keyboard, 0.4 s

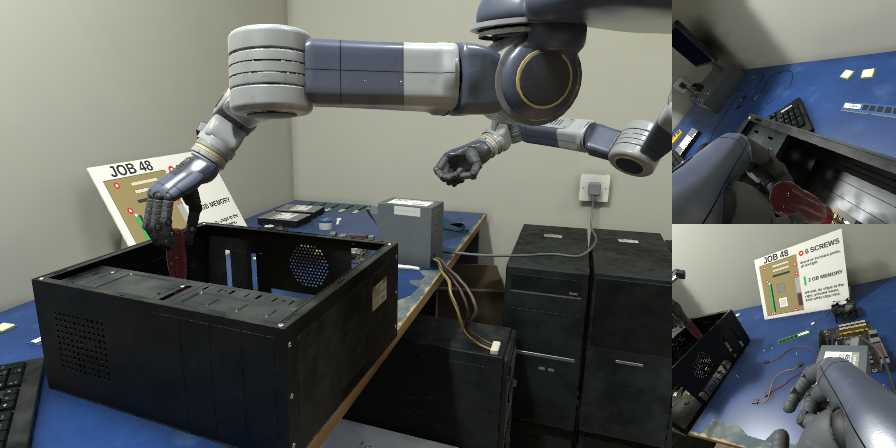R 272 196 1212, -27 56 -78, -92 9 39, 8, tips 18 30 106, 18 64 108, 7 43 74, -10 40 66, -21 40 59. L -267 224 840, -2 100 0, 85 2 53, 23, tips 16 -28 125, 20 -68 126, 4 -64 125, -13 -59 121, -28 -61 109. Base. Camera 411, 0 24 97, 100 2 0

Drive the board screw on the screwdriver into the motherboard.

L> a2 r1 s1 e40 x15 thumb -1 0 0
